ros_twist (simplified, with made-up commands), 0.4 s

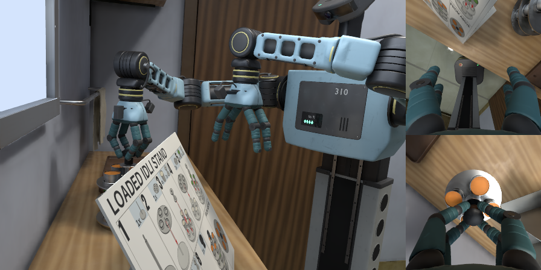R 569 -286 184, 0 0 -100, -34 94 0, 11, tips 19 -13 130, 19 14 130, -19 14 130, -19 -14 130. L 408 -58 246, 0 0 -100, 0 -100 0, 112, tips 19 66 131, 19 -66 131, -19 -66 131, -19 66 131. Base. Camera 1002 455 386, -67 -72 -17, -74 67 7

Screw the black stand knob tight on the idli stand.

right_twist: {linear: {x: 0.001, y: 0.000, z: -0.001}, angular: {x: 0.01, y: 0.02, z: -2.10}}
right_gripper: {position: 0.000}
right_thumb: {thumb_x: 0.000, thumb_y: 0.000, thumb_z: 0.000}
right_index: {index_x: 0.000, index_y: 0.000, index_z: 0.000}
right_middle: {middle_x: 0.000, middle_y: 0.000, middle_z: 0.000}
right_ring: {ring_x: 0.000, ring_y: 0.000, ring_z: 0.000}
left_twist: {linear: {x: 0.000, y: 0.000, z: 0.000}, angular: {x: 0.00, y: 0.00, z: 0.00}}
left_gripper: {position: 0.112}
left_thumb: {thumb_x: 0.000, thumb_y: 0.000, thumb_z: 0.000}
left_index: {index_x: 0.000, index_y: 0.000, index_z: 0.000}
left_middle: {middle_x: 0.000, middle_y: 0.000, middle_z: 0.000}
left_ring: {ring_x: 0.000, ring_y: 0.000, ring_z: 0.000}
cmd_vel: {linear: {x: 0.000, y: 0.000}, angular: {z: 0.000}}
